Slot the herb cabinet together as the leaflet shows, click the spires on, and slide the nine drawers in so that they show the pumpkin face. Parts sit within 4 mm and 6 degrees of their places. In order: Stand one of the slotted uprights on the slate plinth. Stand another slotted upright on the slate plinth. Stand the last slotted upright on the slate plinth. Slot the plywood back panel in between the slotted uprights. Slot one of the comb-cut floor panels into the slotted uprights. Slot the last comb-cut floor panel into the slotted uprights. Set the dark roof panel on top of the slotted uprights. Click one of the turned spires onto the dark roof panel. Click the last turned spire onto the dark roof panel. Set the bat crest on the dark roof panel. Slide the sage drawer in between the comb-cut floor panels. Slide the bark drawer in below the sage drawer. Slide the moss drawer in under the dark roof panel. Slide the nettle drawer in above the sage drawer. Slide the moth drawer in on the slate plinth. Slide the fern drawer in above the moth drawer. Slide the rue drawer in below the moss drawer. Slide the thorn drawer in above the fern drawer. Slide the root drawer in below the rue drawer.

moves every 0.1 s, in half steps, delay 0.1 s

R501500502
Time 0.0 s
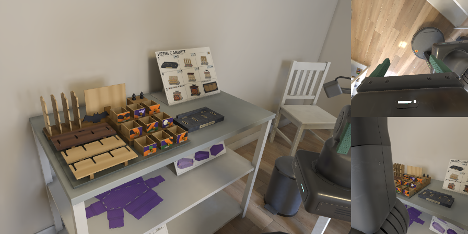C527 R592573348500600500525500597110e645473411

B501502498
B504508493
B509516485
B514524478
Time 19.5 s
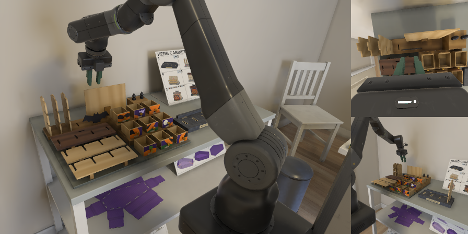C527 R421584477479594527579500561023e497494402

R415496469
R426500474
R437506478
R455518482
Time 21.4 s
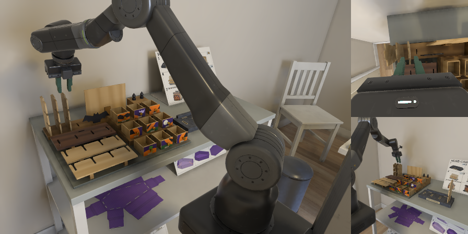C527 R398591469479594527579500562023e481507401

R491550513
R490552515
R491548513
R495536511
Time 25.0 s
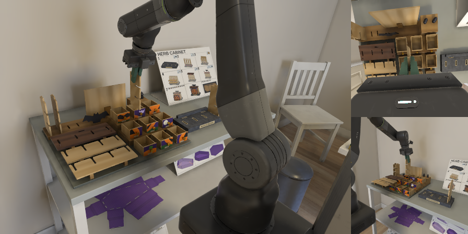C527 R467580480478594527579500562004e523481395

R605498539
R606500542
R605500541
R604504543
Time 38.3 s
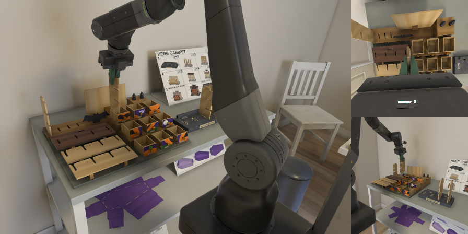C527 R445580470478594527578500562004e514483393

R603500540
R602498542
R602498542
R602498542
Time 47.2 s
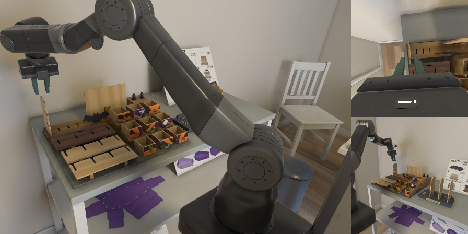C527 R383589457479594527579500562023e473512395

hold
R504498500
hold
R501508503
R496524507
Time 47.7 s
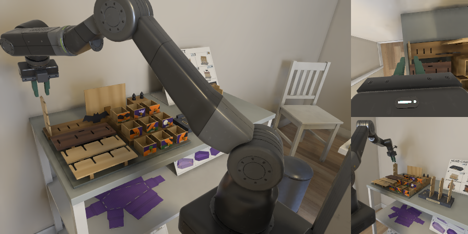C527 R383591457479594527579500562023e472513395

R495542511
R491552513
R491550513
R494544513
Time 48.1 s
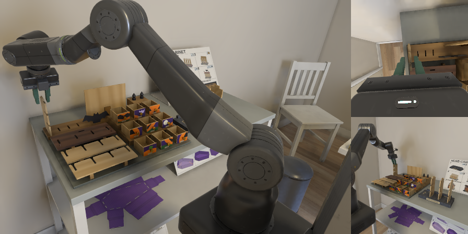C527 R381600460479594527579500562023e469518397

R496528509
hold
hold
R504498500500500500476
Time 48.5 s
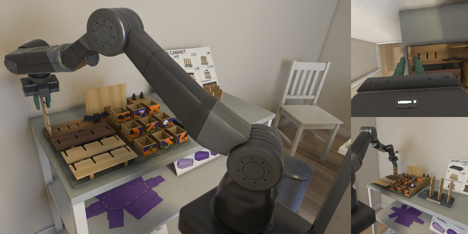C527 R379605461479594527579500562023e467522399

hold
hold
hold
hold
hold
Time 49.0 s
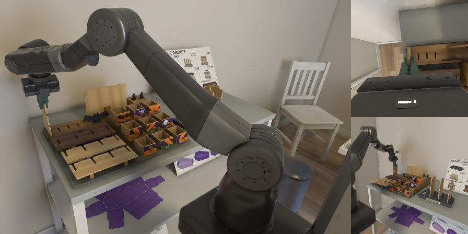C527 R380606461479594527579500562004e467522399

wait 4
R504496500
hold
hold
R504498500
hold
R504494500
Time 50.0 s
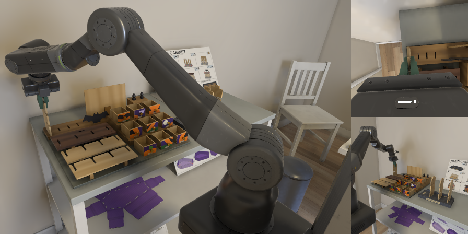C527 R380605461479594527579500562004e467522399

R503476499
R504456497
R506450492
R513454484
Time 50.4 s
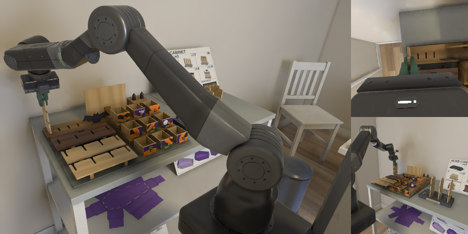C527 R380601461479594527579500562004e468520399

R523454471
R536448460
R552440450
R568436449
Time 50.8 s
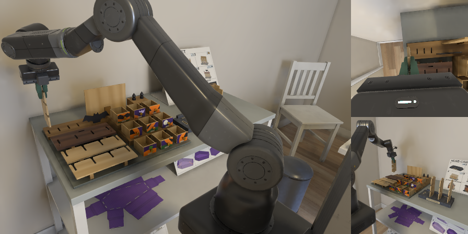C527 R384591456479594527579500562004e474512394

R585444469
R598460496
R606480522
R606490538
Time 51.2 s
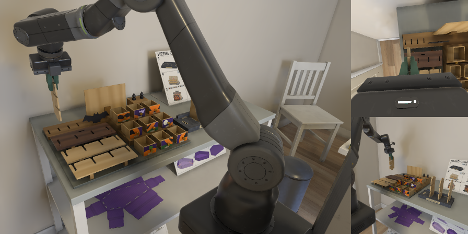C527 R401580449478594527579500562004e489496389

R606496544
R605498546
R605498546
R605498546
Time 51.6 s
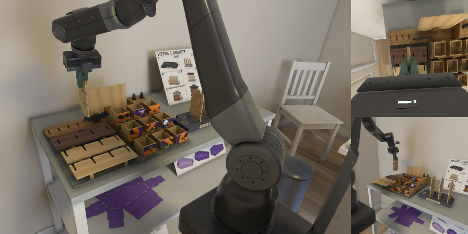C527 R423580458479594527578500562004e503488390

R605498544
R605500544
R605498546
R605498546
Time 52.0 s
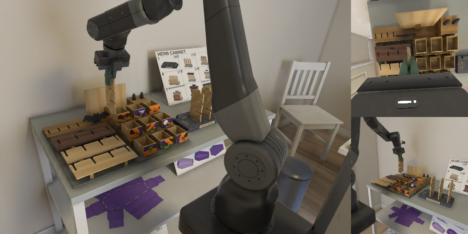C527 R445580468478594527578500562004e514483392

R605498546
R603500545
R603498545
R604498543
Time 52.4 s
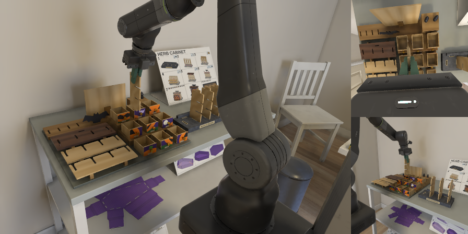C527 R467580478478594527578500562004e524480394

R604498543
R603500545
R603502545
R604508543
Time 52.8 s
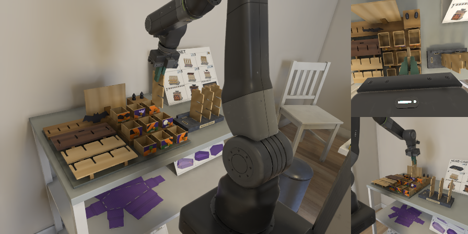C527 R489580488478594527578500562004e531479397

R601522539
R592538535
R575556524
R557566515
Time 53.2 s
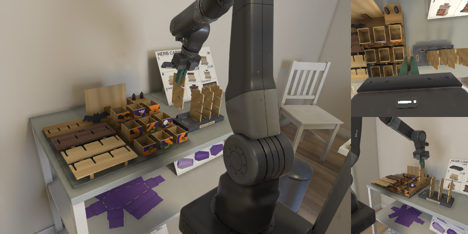C527 R508583496478594527578500562004e537480403

R535564506
R515554501
R504532497
R501510498500500500500
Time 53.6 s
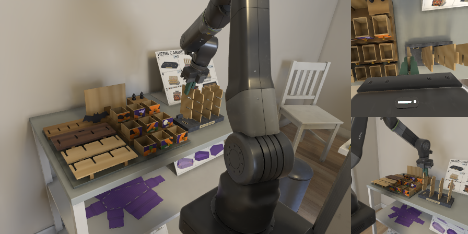C527 R518598499479594527578500562004e537484411

hold
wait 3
R499498497
R497498496
hold
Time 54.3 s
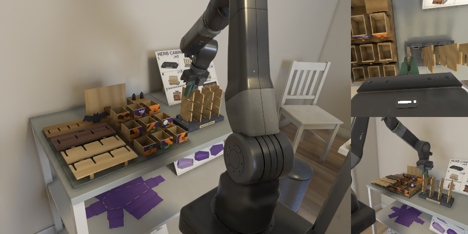C527 R519600499479594527578500562004e537484412

hold
hold
R501510498
R501522498
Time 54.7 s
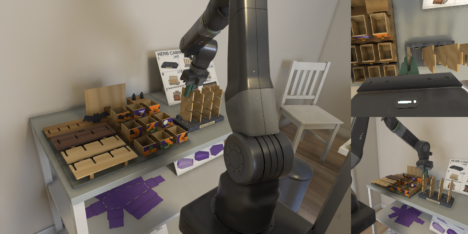C527 R518600499479594527578500562004e537484412

R501528498
R501524498
R501514498
R501504498
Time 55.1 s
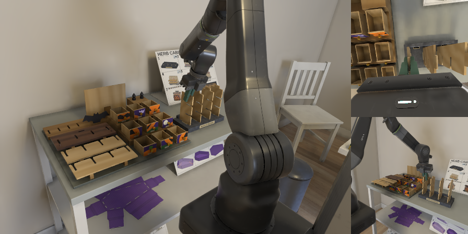C527 R518605499479594527579500562004e536486416

hold
hold
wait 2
R501498498500500500510
R501498498500500500505
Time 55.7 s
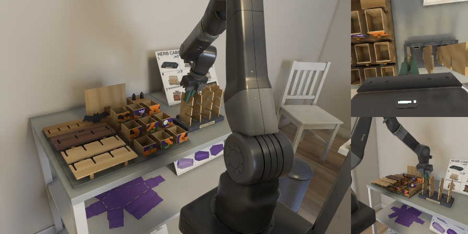C527 R518606499479594527578500562004e536486416

hold
hold
hold
hold
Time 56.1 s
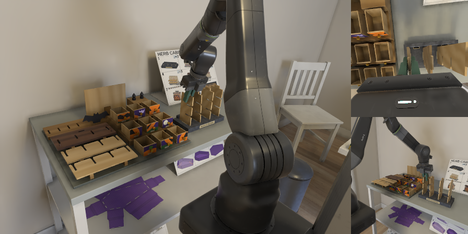C527 R518606499479594527578500562008e536486416

hold
hold
hold
R500498496500500500515
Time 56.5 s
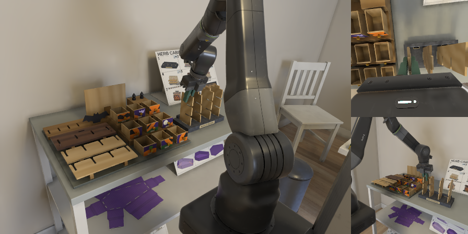C527 R518606499479594527578500562008e536486416

hold
hold
hold
hold
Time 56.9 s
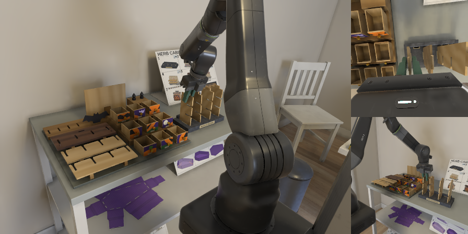C527 R518606499479594526578500562023e536486416

hold
hold
R503482495
R509458487
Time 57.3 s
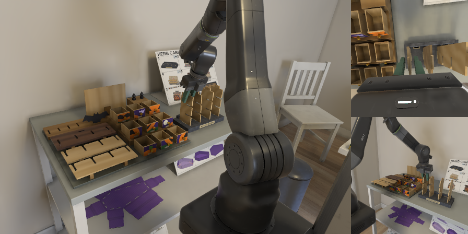C527 R518605499479594526578500562023e536486416

R513436482
R514426480
R500432487500504500500
R480448490497512501506
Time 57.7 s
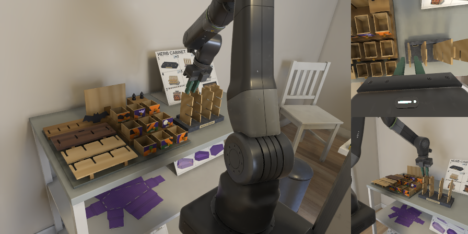C527 R521592496479594527579500562023e539482407

R462468495496518500500
R450486497494524499500
R441498497493528501500
R435502496493532501500
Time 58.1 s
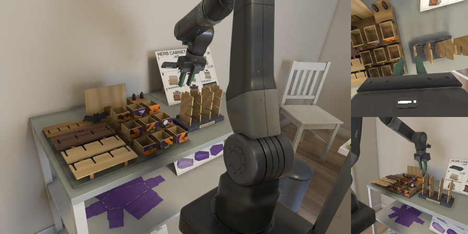C527 R512586495483595526587502549029e537480403

R430502496493534501500
R428504497492534503500
R426506496492536503500
R426504496490536502500
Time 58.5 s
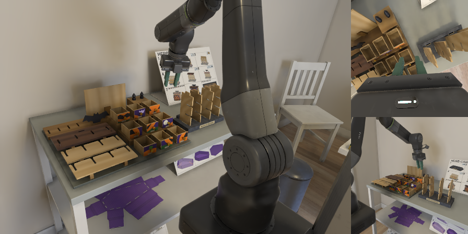C527 R497587495488596524596506526029e530482405

R426504496490536502500
R426504496492536503500
R426504496493536501500
R426502496493536501500
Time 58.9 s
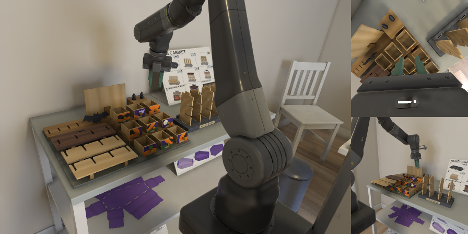C527 R481589494493598520600507499029e521486409

R426504496492536503500
R427504495490536502500
R427504495490536502500
R424504495492536503500
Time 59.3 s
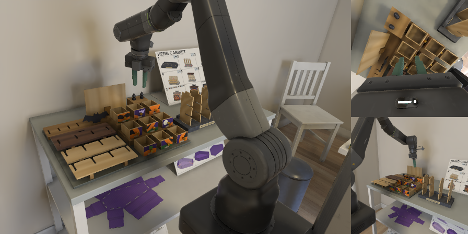C527 R465590494498599515596506472029e511492412

R424504495492534503500
R426502496492534503500
R426502496490536502500
R426504496490536502500
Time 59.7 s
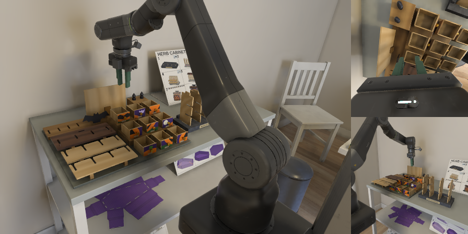C527 R449591493500600509585505448029e500500416

R428504495493534501500
R433504495493532501500
R439502496493530501500
R450502497495524502500
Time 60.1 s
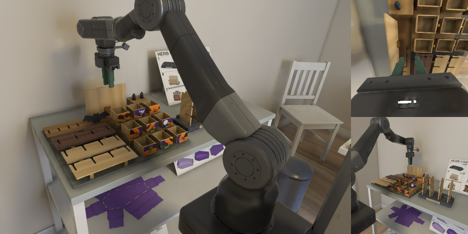C527 R433592493501600502569501428029e490510420

R468500497496516503500
R487500498
hold
hold
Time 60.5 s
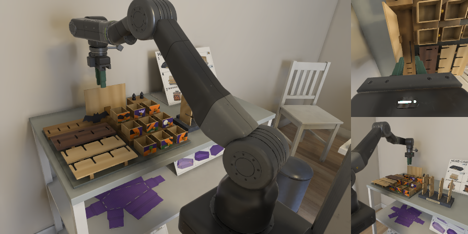C527 R427592493500600500562500421029e485516422

R503498499
hold
hold
R503498499
R504498500
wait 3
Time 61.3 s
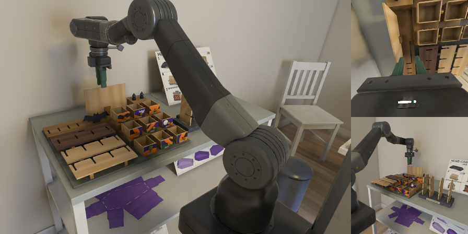C527 R428592493500600500562500421029e486516422

R498502521
R495506545
R495510554
R495508547
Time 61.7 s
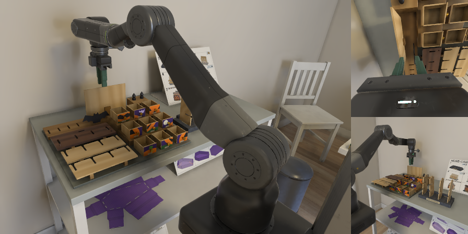C527 R427593499500600500562500421029e484521425

R497512532
R499520520
R502530510
R503540504
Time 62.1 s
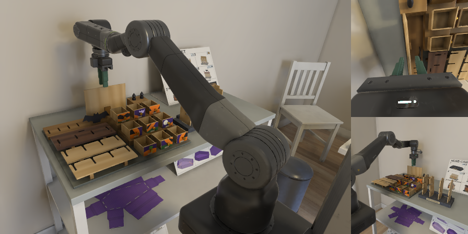C527 R426597505500600500562500421029e482530431

R503546499
R501544498
R501526498500500500500
hold
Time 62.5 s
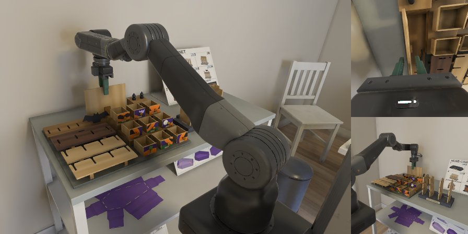C527 R426606506500600500562500421029e481533432

hold
R503498499500500500470
hold
hold
R501498498
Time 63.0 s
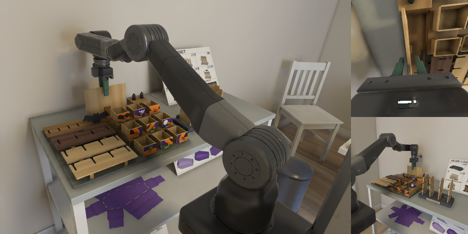C527 R426607506500600500562500421029e481533432

hold
hold
hold
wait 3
R503472499
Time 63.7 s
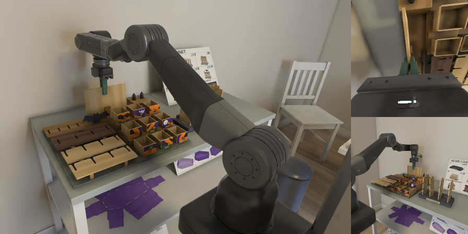C527 R426607506500600500562500421004e481533432

R503444499
R504424497
R504424497
R505438494
